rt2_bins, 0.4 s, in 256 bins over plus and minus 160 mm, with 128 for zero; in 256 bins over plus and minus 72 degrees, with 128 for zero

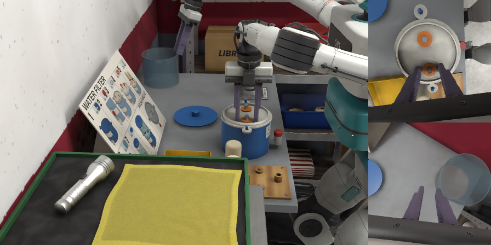R 605 -485 944, 32 10 -94, 30 -95 0, 28. L 391 13 908, 0 0 -100, -100 8 0, 43. Base. Camera 539 1204 1535, 3 -88 -47, -100 -2 -3

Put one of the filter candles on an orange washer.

0 128 128 128 128 128 128 199 141 158 157 128 128 142 132 128 128 128
